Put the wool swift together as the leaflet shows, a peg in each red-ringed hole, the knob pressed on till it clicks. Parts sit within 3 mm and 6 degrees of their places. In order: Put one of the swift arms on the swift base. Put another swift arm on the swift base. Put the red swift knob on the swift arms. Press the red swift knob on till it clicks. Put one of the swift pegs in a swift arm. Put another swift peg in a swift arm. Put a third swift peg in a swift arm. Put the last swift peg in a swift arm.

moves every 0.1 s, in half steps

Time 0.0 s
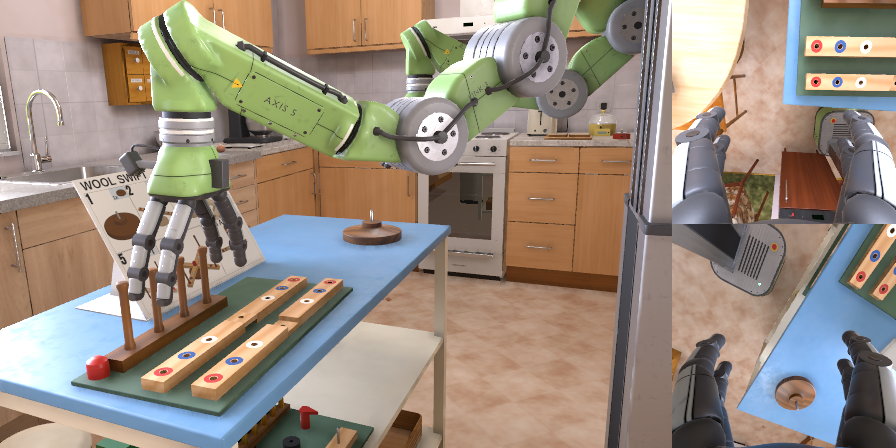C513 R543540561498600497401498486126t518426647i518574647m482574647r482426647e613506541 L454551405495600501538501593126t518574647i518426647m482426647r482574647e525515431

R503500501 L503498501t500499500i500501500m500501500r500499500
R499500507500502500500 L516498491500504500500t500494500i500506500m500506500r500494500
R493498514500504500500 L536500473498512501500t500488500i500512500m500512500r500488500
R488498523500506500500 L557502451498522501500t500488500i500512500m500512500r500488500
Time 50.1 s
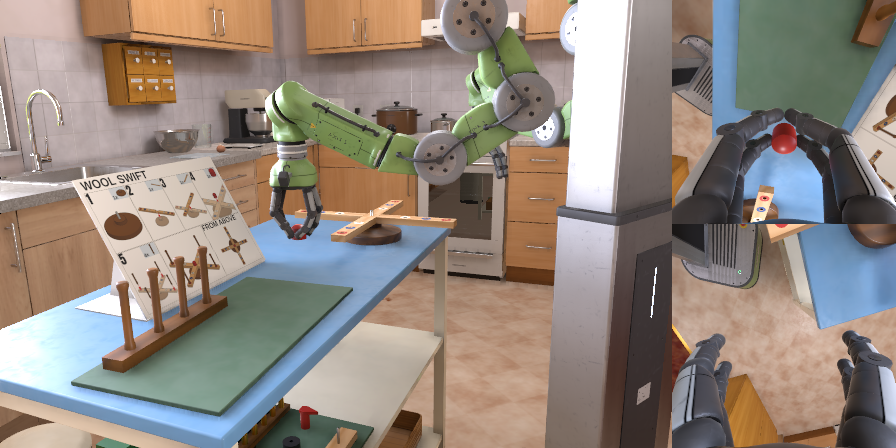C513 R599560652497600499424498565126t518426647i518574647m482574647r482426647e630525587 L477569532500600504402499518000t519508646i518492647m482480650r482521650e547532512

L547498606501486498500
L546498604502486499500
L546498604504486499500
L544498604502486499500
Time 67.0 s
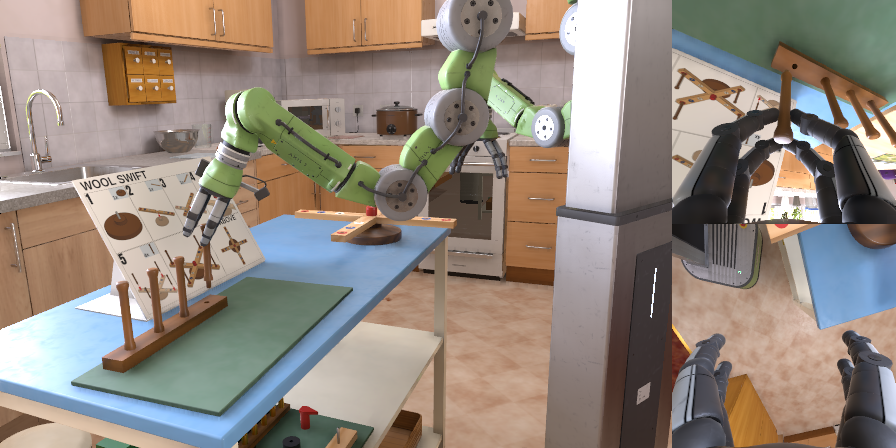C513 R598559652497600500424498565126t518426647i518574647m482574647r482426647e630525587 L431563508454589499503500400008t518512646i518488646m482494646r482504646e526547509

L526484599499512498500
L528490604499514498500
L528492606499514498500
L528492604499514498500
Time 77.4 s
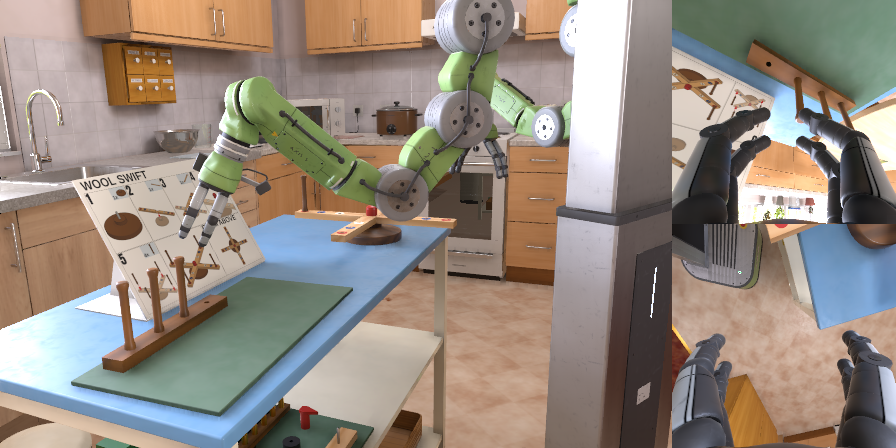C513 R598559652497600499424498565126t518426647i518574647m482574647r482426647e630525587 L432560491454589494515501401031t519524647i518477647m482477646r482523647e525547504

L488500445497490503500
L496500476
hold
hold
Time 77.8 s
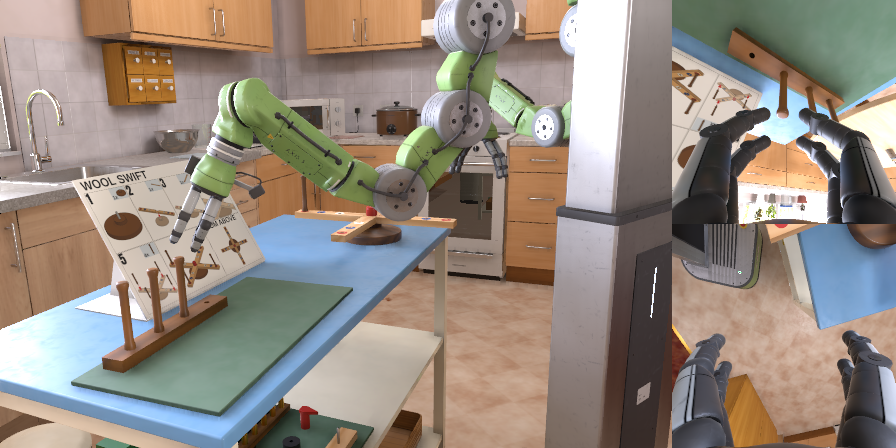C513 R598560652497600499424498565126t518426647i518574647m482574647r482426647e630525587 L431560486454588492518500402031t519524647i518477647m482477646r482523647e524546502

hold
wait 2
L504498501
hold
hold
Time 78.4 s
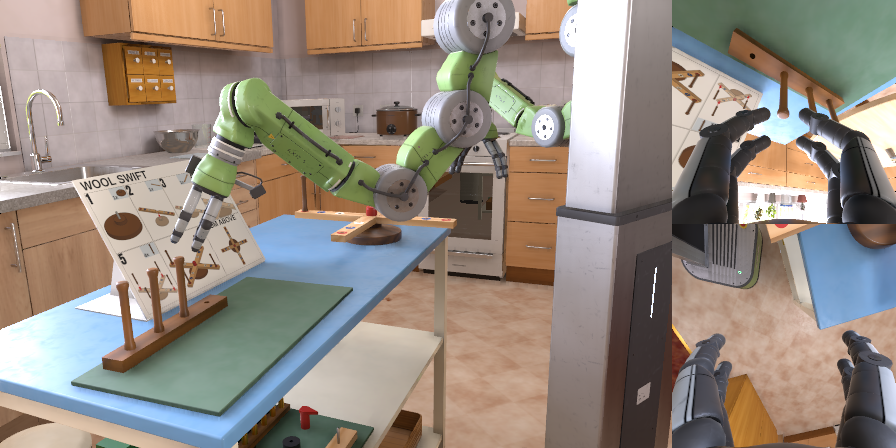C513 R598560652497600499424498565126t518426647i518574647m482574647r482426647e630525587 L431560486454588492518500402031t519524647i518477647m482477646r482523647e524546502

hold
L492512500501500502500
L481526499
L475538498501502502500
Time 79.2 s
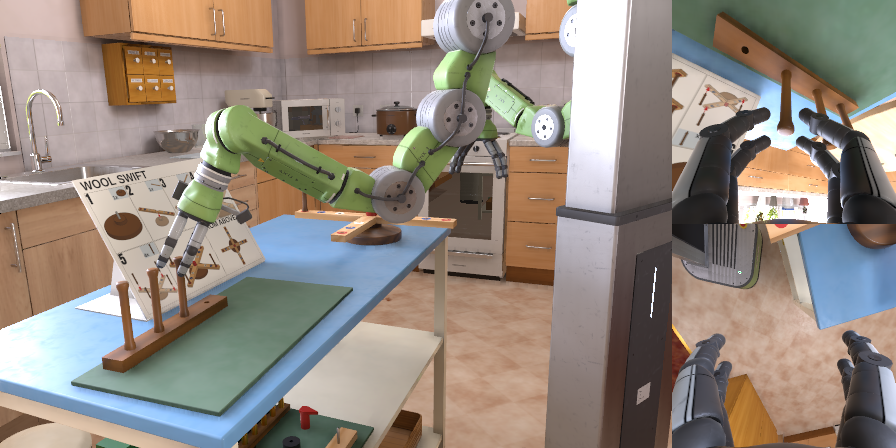C513 R598560652497600499424498565126t518426647i518574647m482574647r482426647e630525587 L424572485453588493517501401031t519524647i518477647m482477646r482523647e523547502

L496512499
L499506498
hold
L502498499
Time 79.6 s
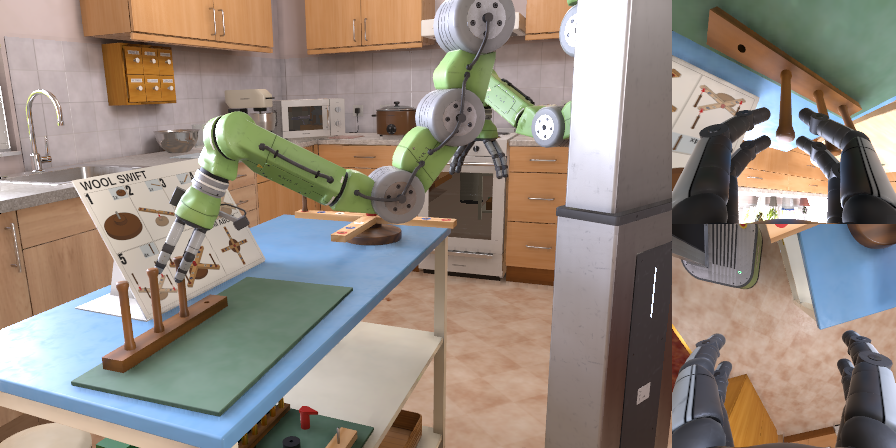C513 R598560652497600499424498565126t518426647i518574647m482574647r482426647e630525587 L423574485453588492517501401031t519524647i518477647m482477646r482523647e523547502

hold
Lt500496500i500504500m500502500r500497500
Lt500494500i500506500m500504500r500494500
hold
Lt500494500i500506500m500504501r500494500
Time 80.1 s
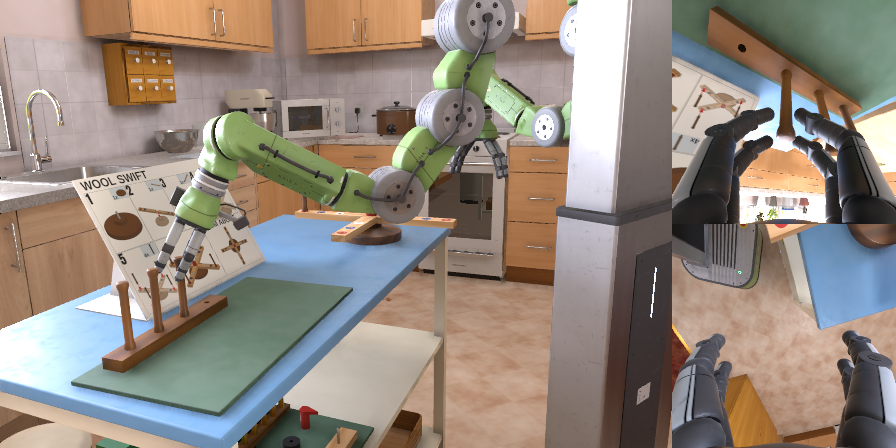C513 R598560652497600499424498565126t518426647i518574647m482574647r482426647e630525587 L423574485453588492517501401020t519518647i518482647m482480646r482518647e523547502

Lt500494500i500506500m500504501r500494500
Lt499494500i500506500m500505500r500494500
Lt499494500i500506500m500506500r500494500
Lt500499499i500501499m500507499r500494499
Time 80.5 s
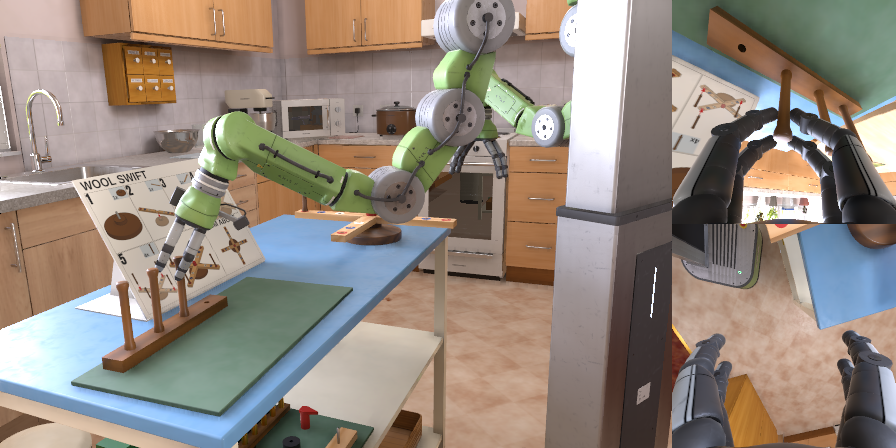C513 R598560652497600499424498565126t518426647i518574647m482574647r482426647e630525587 L423574485453588492517501401011t518513648i518486648m482485647r482512647e523547502

Lt500500499r500494500
Lm500506500r500494500
Lm500505500r500495500
Lm500505500
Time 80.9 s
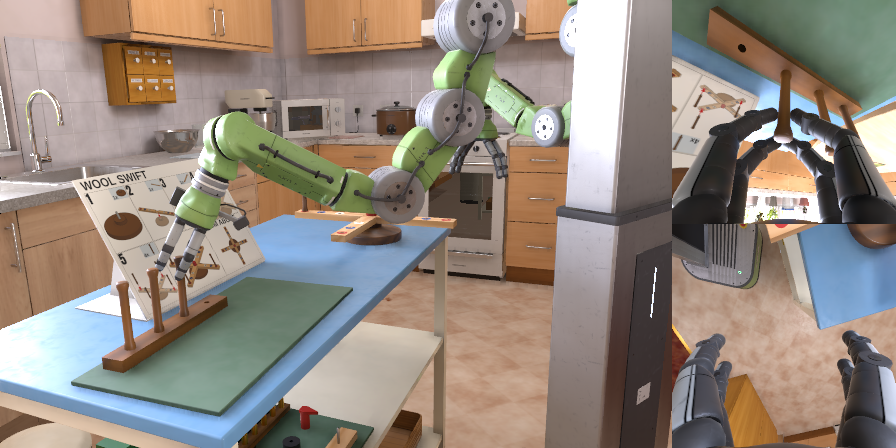C513 R598560652497600499424498565126t518426647i518574647m482574647r482426647e630525587 L423574485453588492517501401012t518514647i518486647m482491647r482506647e523547502

Lm500501499
Lt500494498i500509497m500508496r500491496
Lt500489495i500516493m500515492r500484491
Lt500486494i500520491m500519490r500480489
hold
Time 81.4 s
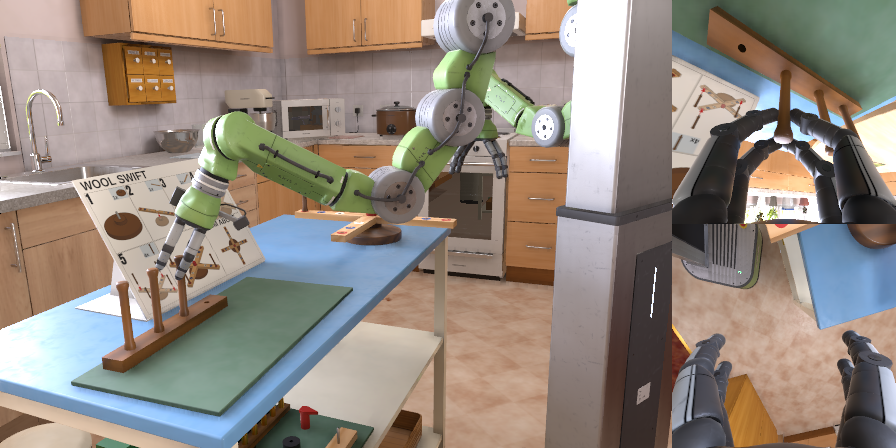C513 R598560652497600499424498565126t518426647i518574647m482574647r482426647e630525587 L423574485453588492517501401009t518512646i518487646m482493646r482504646e523547502

L504490499
L504480499
L502466499
L505456505
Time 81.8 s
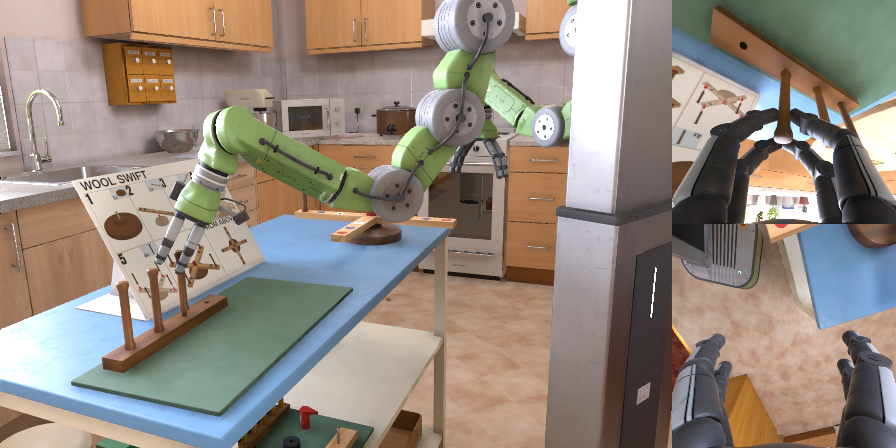C513 R598560652497600499424498565126t518426647i518574647m482574647r482426647e630525587 L423570485452588492517501401008t518512646i518487646m482493646r482503646e522547502

L519452524500502500500
L536456548500504500500
L550468570499508498500
L557482584499510498500
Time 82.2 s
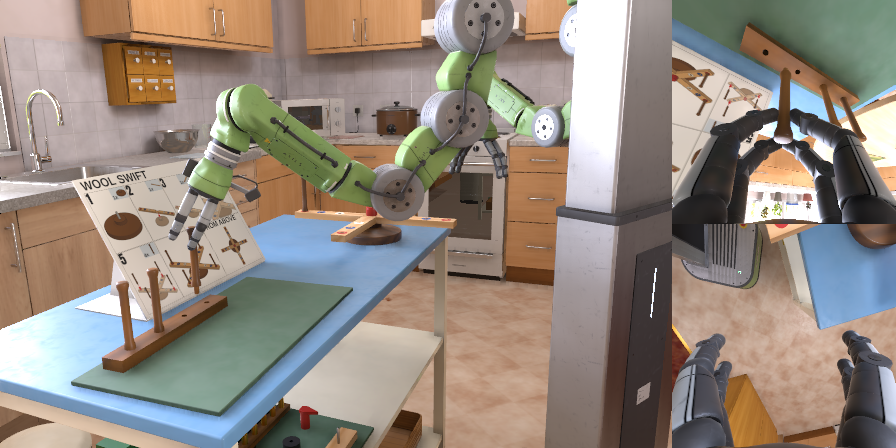C513 R598560652497600500424498565126t518426647i518574647m482574647r482426647e630525587 L429562494452588494514500401008t518512646i518487646m482493646r482503646e525547505

L561488589499510498500
L563490591499510498500
L563490589501510498500
L563492589502510499500
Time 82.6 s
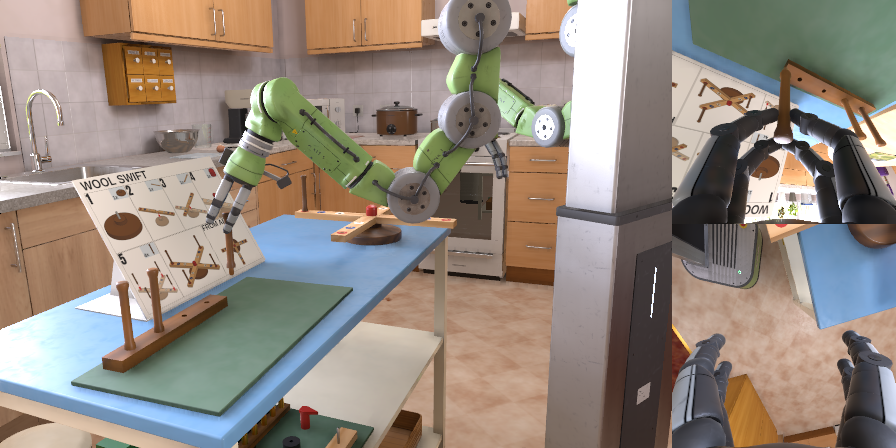C513 R599560652497600499424498565126t518426647i518574647m482574647r482426647e630525587 L442559513452588496507500400008t518512646i518487646m482493646r482503646e534550511

L561492589502510499500
L561492591501512498500
L563490591499512498500
L563490591500510500500
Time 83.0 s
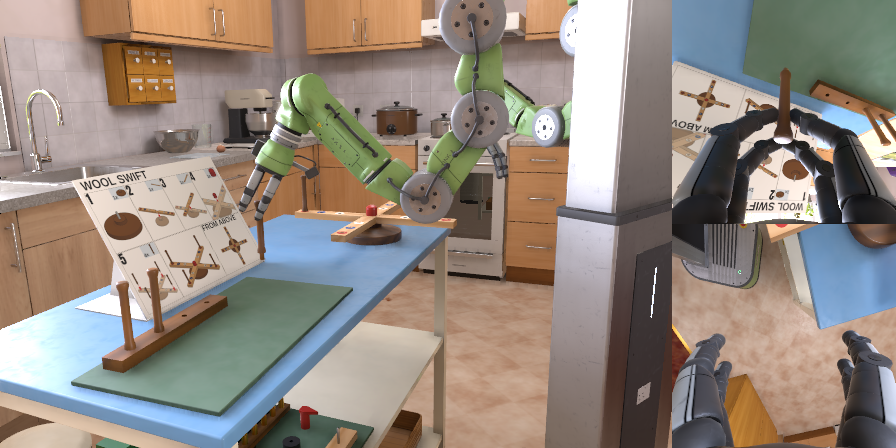C513 R599560652497600499424498565126t518426647i518574647m482574647r482426647e630525587 L455558532452588500499500400008t518512646i518487646m482493646r482503646e542551514

L563492589502510499500
L561490589501510498500
L561490589501512498500
L561492589502512499500
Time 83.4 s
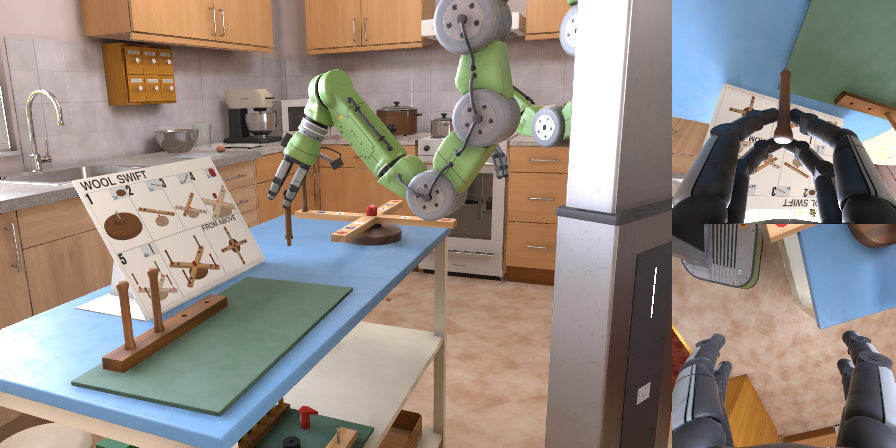C513 R599560652497600499424498565126t518426647i518574647m482574647r482426647e630525587 L467556552453588503492500400008t518512646i518487646m482493646r482503646e546550517

L561492589502510499500
L563490589500510500500
L562490587500510500500
L560492587502510499500
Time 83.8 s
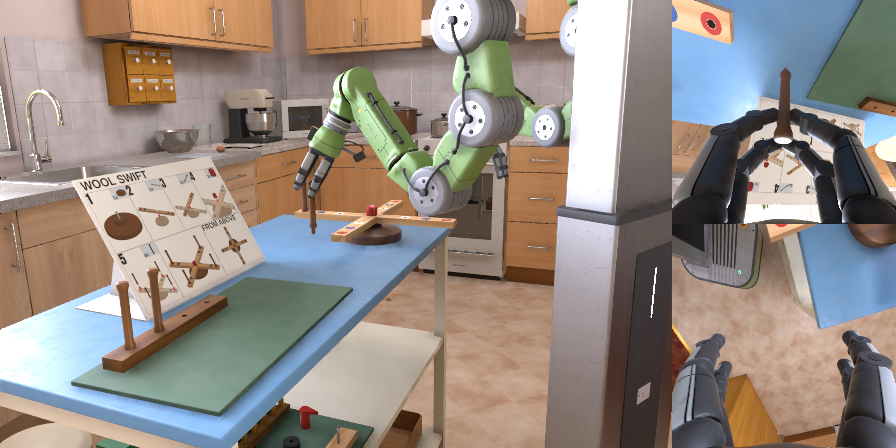C513 R599560652497600499424498565126t518426647i518574647m482574647r482426647e630525587 L480554571453588506485499401008t518512646i518487646m482493646r482503646e548549522

L561490589502512499500
L560492587502512499500
L553502577502510499500
L543514561502508499500
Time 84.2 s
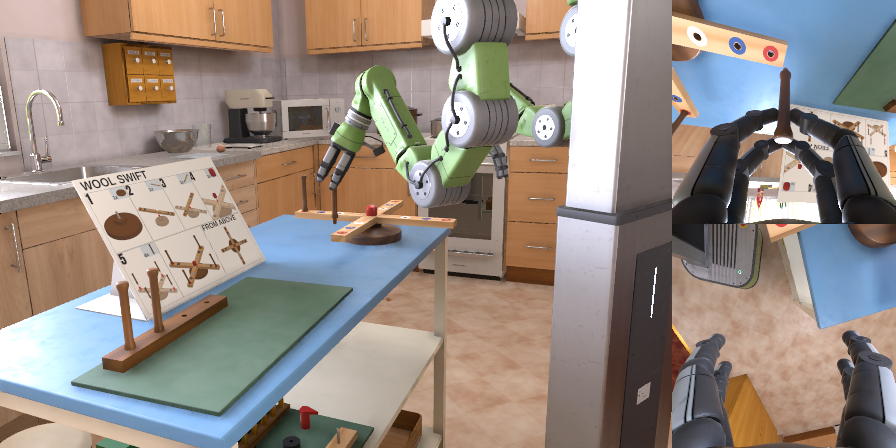C513 R599560652497600499424498565126t518426647i518574647m482574647r482426647e630525587 L492553589453588510478500402008t518512646i518487646m482493646r482503646e549547530

L526524535
L509528510
L501518498
hold
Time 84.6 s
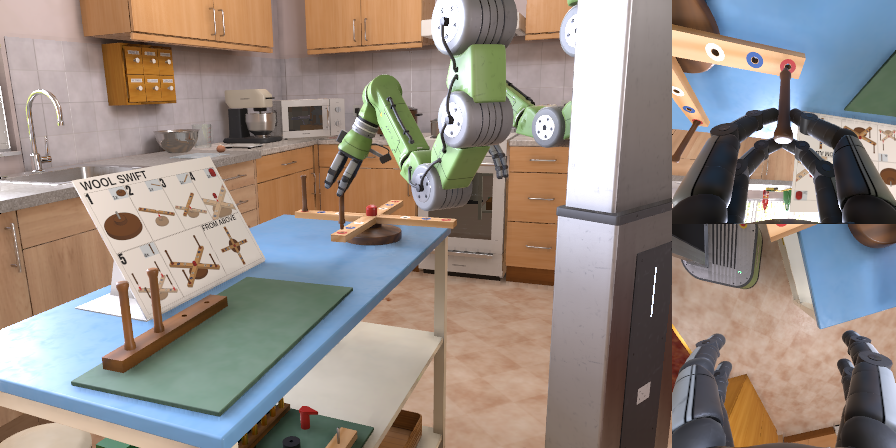C513 R599560652497600499424498565126t518426647i518574647m482574647r482426647e631525587 L496558594453588512476500403008t518512646i518487646m482493646r482503646e550549530

hold
hold
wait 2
L499500498
L499500496
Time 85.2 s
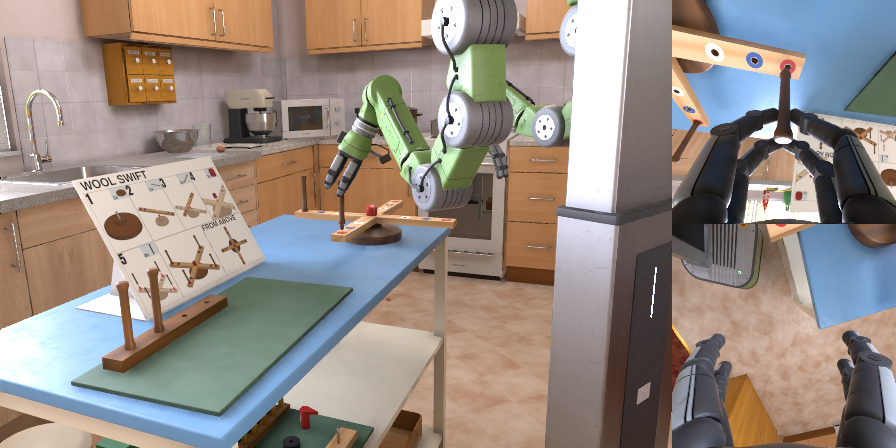C513 R599560652497600499424498565126t518426647i518574647m482574647r482426647e630525587 L496558594454588512476500403008t518512646i518487646m482493646r482503646e550549530

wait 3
L499500498
L501500496
L500502494
L500506494
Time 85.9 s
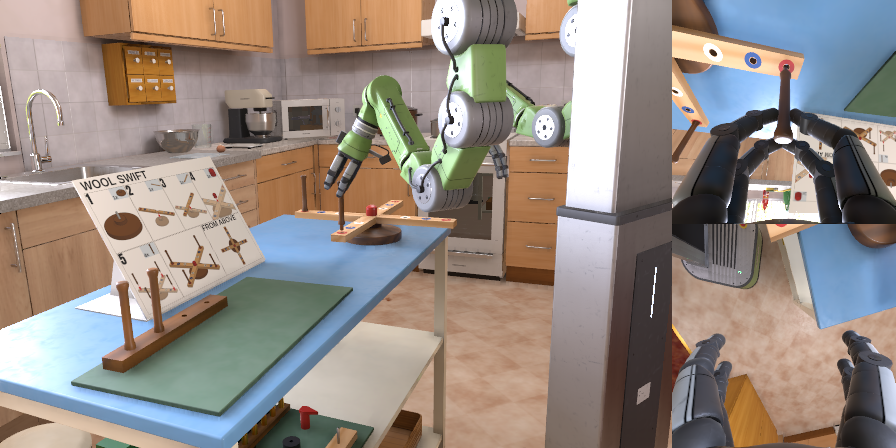C513 R599560652497600499424498565126t518426647i518574647m482574647r482426647e631525587 L495559593454588512476500403008t518512646i518487646m482493646r482503646e550549529

L501508496502500499500
L501508496
L501510498
L501510498
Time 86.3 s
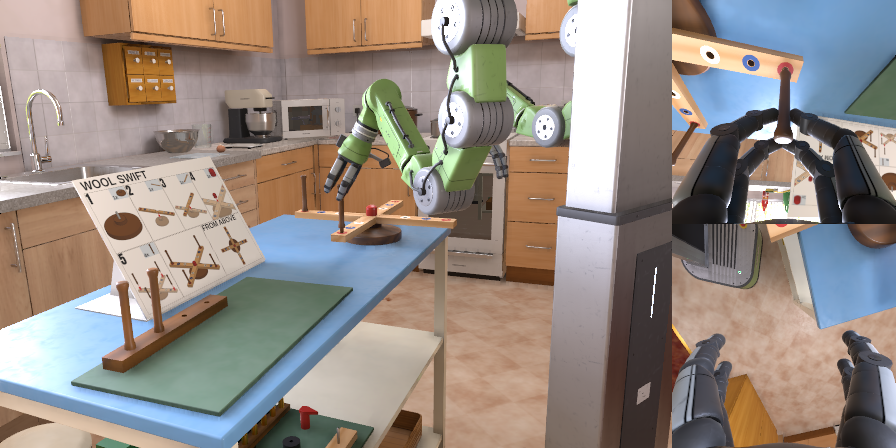C513 R599560652497600499424498565126t518426647i518574647m482574647r482426647e631525587 L495561593454588512476501403008t518512646i518487646m482493646r482503646e551550528

L501508498
L501510498
L501510498
L499506498
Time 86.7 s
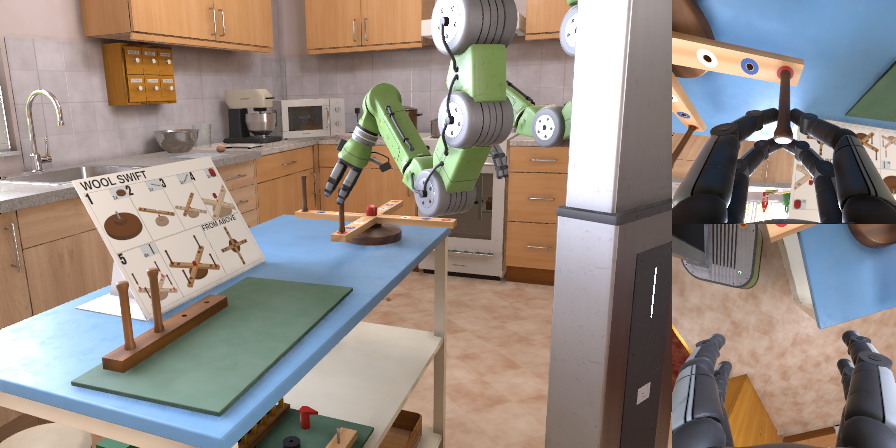C513 R599560652497600499424498565126t518426647i518574647m482574647r482426647e630525587 L495563593454588512476501403008t518512646i518487646m482493646r482503646e551551527

L499504498
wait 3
Lt500494498i500510497m500510496r500491496
Lt500501500i500501500m500501500r500499500
Li500499500m500499500r500501500
Lt500501500i500498500m500498500r500501500
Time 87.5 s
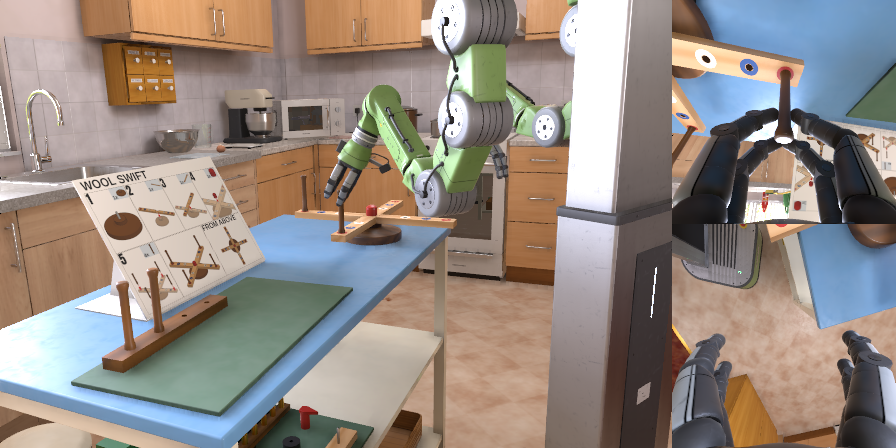C513 R599560652497600499424498565126t518426647i518574647m482574647r482426647e630525587 L495564593454588513476501403012t518514647i518486647m482491646r482505647e551551527

Lt500501499i500498499m500498499r500502499
Lt500502499i500497499m500498499r500502499
Lt500509500i500492500m500489500r500513500
Lt500510501i500490501m500487501r500517501
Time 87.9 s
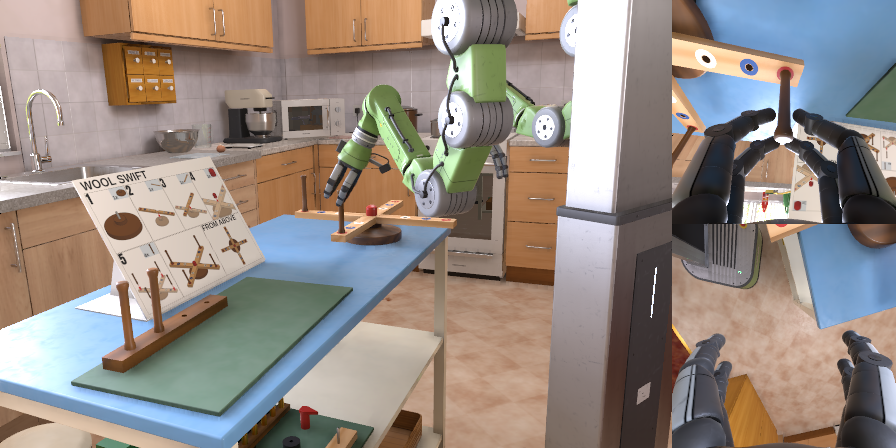C513 R599560652497600499424498565126t518426647i518574647m482574647r482426647e630525587 L495564593454588513476501403022t518519646i518481646m482486646r482511646e551551527

Lt500507501i500493501
Li500497500
hold
hold
L506494498m500499500
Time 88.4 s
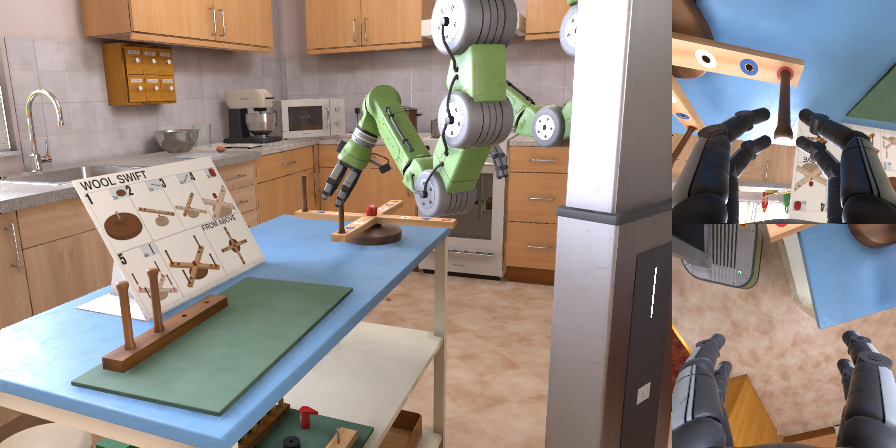C513 R599560652497600499424498565126t518426647i518574647m482574647r482426647e630525587 L495564593454588513476501403031t518524647i518476646m482477647r482523647e551551527

L514484496
L523468486
L534448470502498499500
L517452448505496497500e509482473
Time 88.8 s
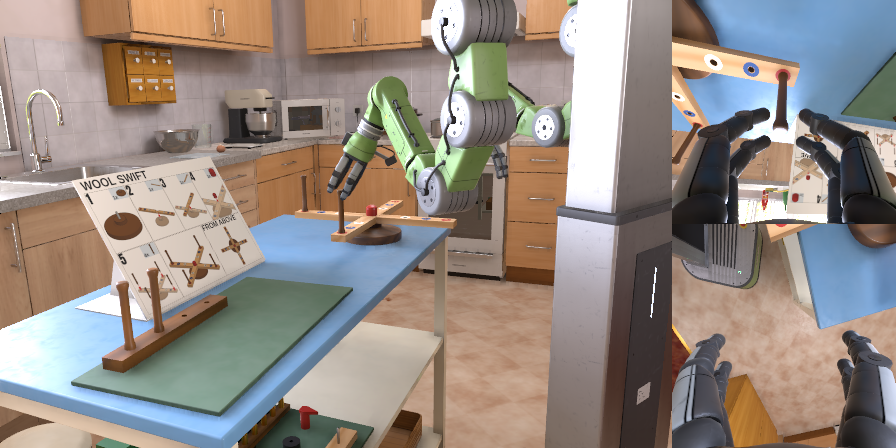C513 R599560652497600499424498565126t518426647i518574647m482574647r482426647e630525587 L500558590454588513476502403032t518524647i518476646m482477647r482523647e553550526

L478474423509494494500e507492457
L446494407510492491500e504502451
L437504401510490491500
L437504401509490494500
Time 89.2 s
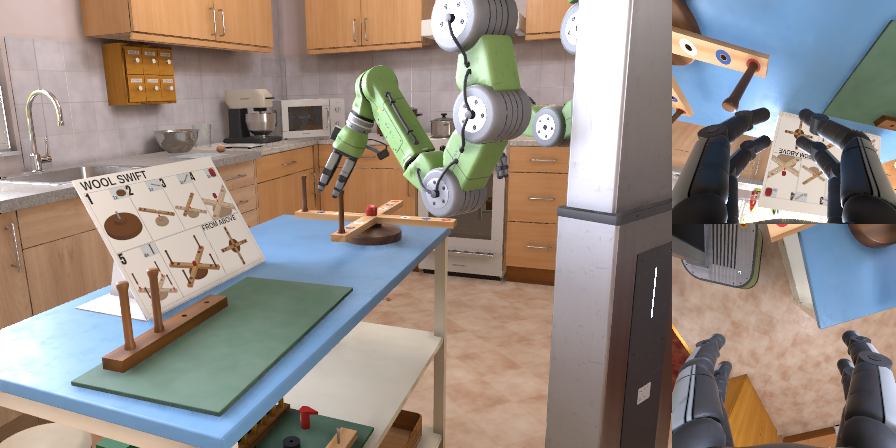C513 R599560652497600499424498565126t518426647i518574647m482574647r482426647e631525587 L492555572458589517482510402032t518524647i518476646m482476647r482523647e554550516

L437504403505490495500
L439504402501488496500
L439504404499488498500
L439502404498488499500
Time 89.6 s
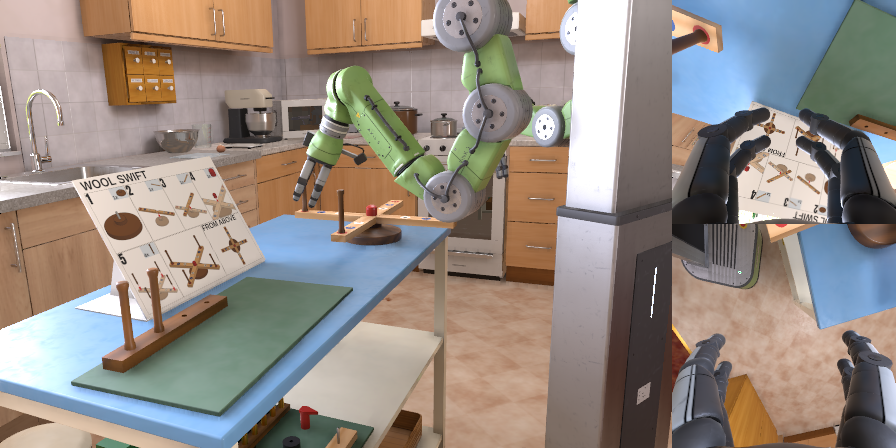C513 R599560652497600499424498565126t518426647i518574647m482574647r482426647e631525587 L478556552460590517489514402032t518524647i518476646m482476647r482523647e553550512

L438502405496486499500
L438502405492486502500
L438504405490486503500
L438504405490486503500
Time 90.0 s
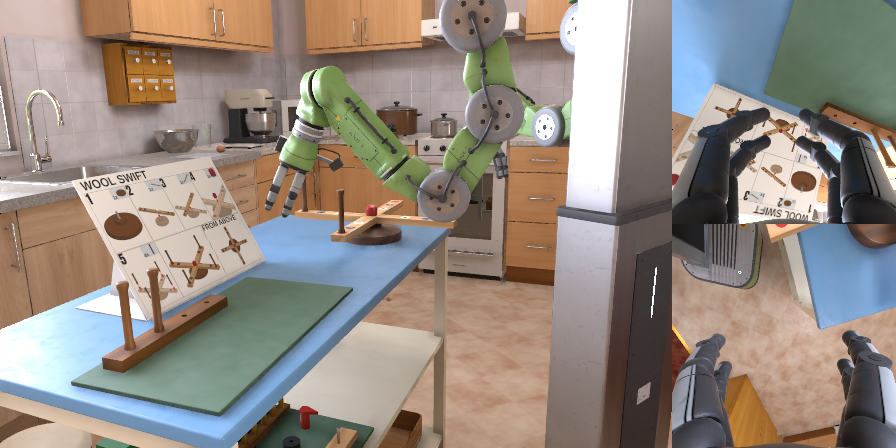C513 R599560652497600499424498565126t518426647i518574647m482574647r482426647e631525587 L465557532459591510498510401032t518524647i518476646m482476647r482523647e548550512

L438502405493484504500
L438502405493484504500
L438502407493486504500
L438502407491486504500
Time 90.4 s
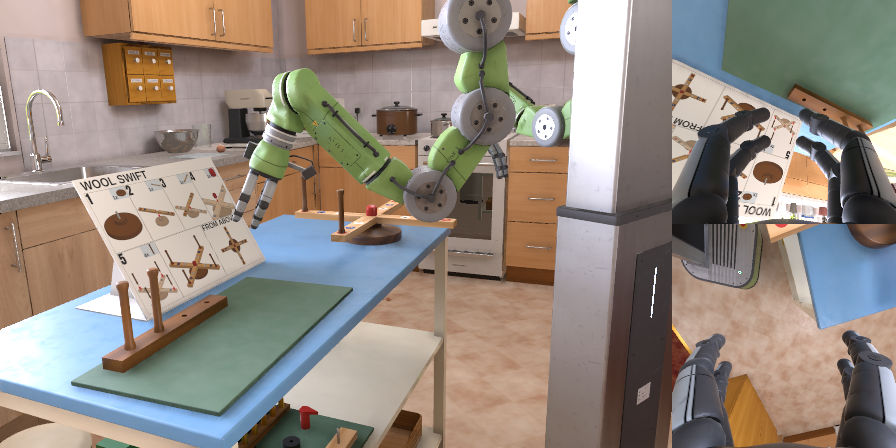C513 R599560652497600499424498565126t518426647i518574647m482574647r482426647e631525587 L452557511457590502509506401032t518524647i518476646m482476647r482523647e539549509

L440502406491486504500
L439502404493486504500
L438502405495486503500
L438502407495486505500
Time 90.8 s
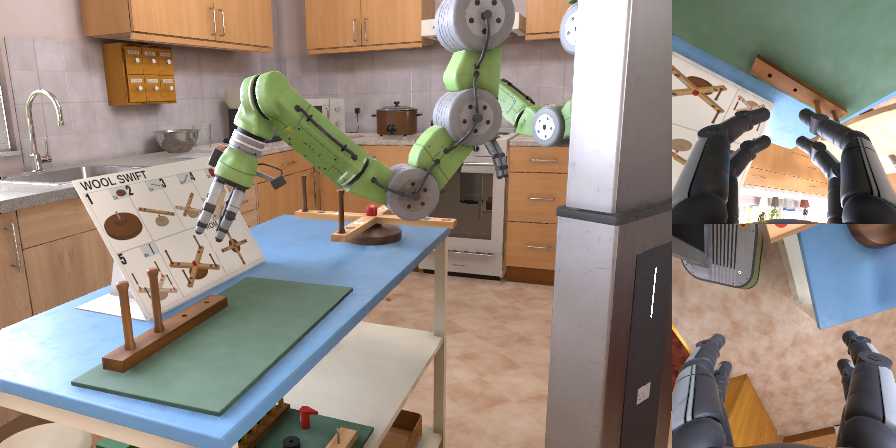C513 R599560652497600499424498565126t518426647i518574647m482574647r482426647e631525587 L438558491455589494518502402032t518524647i518476646m482476647r482523647e529546504

L438502407495488505500
L444500413495488505500
L454500429495490505500
L469498454
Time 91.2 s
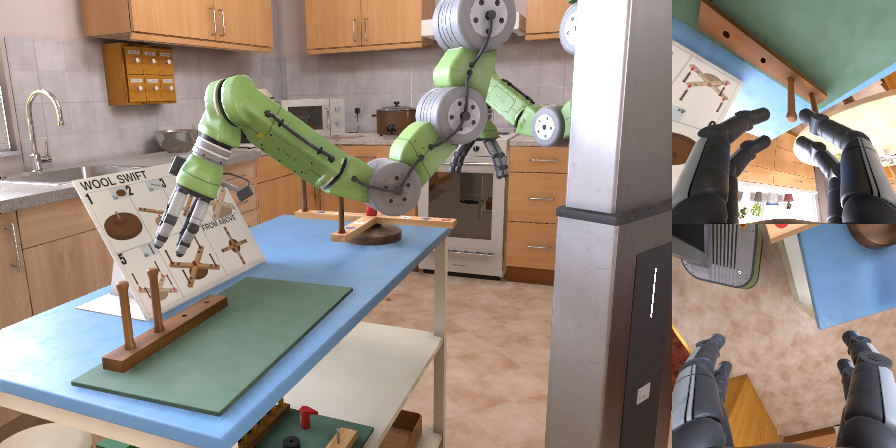C513 R598559652497600499424498565126t518426647i518574647m482574647r482426647e631525587 L426559473454588488526501403032t518524647i518476646m482476647r482523647e520543498

L487496481497496503500
L499496498499498502500
L503498503
hold
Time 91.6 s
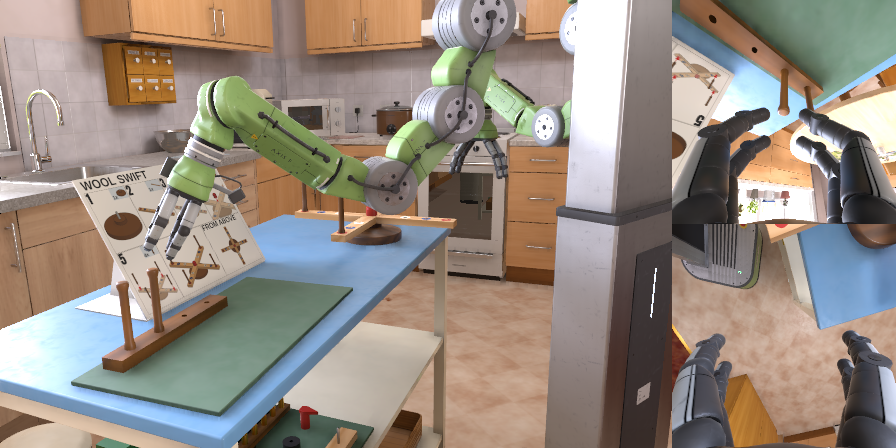C513 R599560652497600499424498565126t518426647i518574647m482574647r482426647e630525587 L424559470453587487527500404032t518524647i518476646m482476647r482523647e519542497

L498508499e494510500
L489524499
L481538497
L474544495
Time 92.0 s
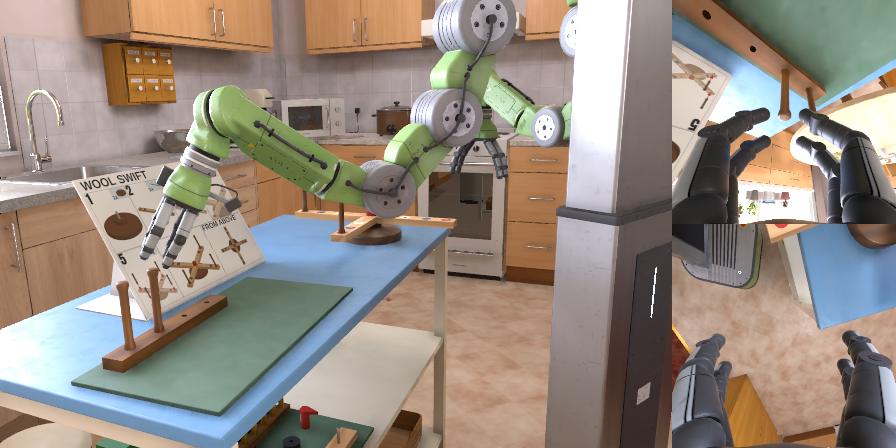C513 R598559652497600499424498565126t518426647i518574647m482574647r482426647e630525587 L422564470453587487527500404032t518524647i518476646m482476647r482523647e518544497

L478546494
L484536496
L489526497
L493516496
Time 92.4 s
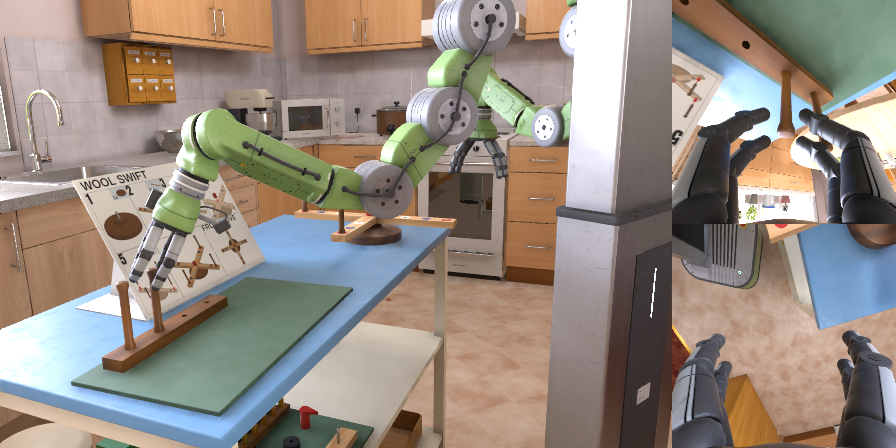C513 R598560652497600499424498565126t518426647i518574647m482574647r482426647e630525587 L417572469453587487527500404032t518524647i518476646m482476647r482523647e517544497

L497510497
L499502498
hold
hold
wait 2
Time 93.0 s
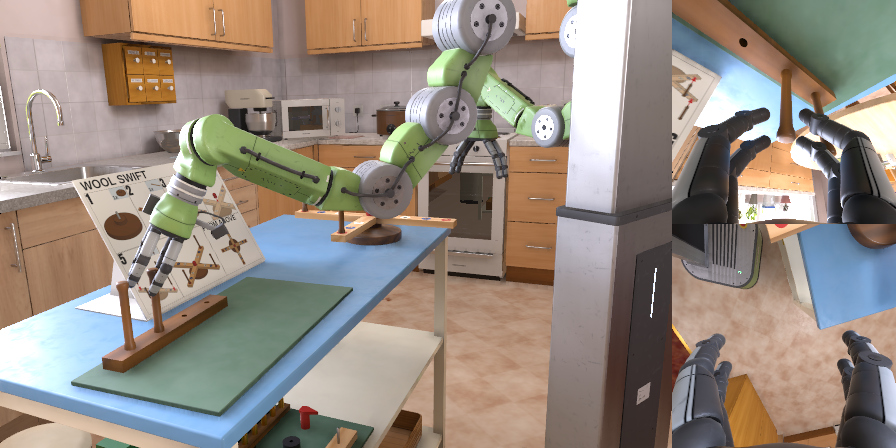C513 R598560652497600499424498565126t518426647i518574647m482574647r482426647e630525587 L416574469453587487527500404032t518524647i518476646m482476647r482523647e517544497

hold
L504498501
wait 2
L504496499
hold
Lt500497500i500502500m500503500r500497500
Lt500494500i500504500m500505500r500494500
